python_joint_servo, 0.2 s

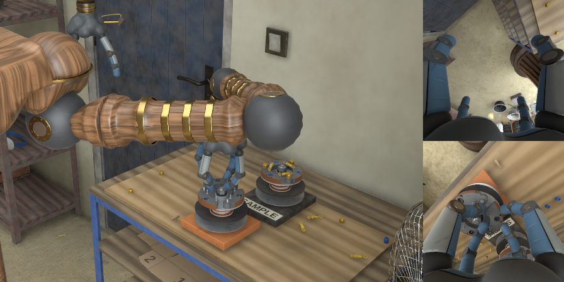R joints 82 99 -97 129 94 -78 54, 495 -401 138, -1 4 -100, 99 -14 -1, 49, tips 0 -33 179, 33 0 178, 1 36 178, -28 -1 177. L joints 45 101 -79 102 -77 98 -30, 665 186 312, 0 0 -100, 0 -100 0, 195, tips 0 110 179, 110 0 179, 0 -110 179, -110 0 179. Torso joints 296. Camera -689 -1043 900, 79 44 -43, 50 -87 2
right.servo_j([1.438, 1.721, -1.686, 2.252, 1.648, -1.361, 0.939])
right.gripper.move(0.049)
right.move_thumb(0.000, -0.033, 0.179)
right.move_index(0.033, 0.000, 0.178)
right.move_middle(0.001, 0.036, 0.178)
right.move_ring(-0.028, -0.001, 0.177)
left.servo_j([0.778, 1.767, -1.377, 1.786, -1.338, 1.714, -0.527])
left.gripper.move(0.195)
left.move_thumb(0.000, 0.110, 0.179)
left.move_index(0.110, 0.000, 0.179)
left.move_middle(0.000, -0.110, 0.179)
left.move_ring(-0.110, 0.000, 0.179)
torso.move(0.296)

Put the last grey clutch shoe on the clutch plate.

right.servo_j([1.439, 1.721, -1.686, 2.253, 1.646, -1.361, 0.940])
right.gripper.move(0.035)
right.move_thumb(0.000, -0.032, 0.179)
right.move_index(0.032, 0.000, 0.178)
right.move_middle(0.001, 0.035, 0.178)
right.move_ring(-0.028, 0.001, 0.177)
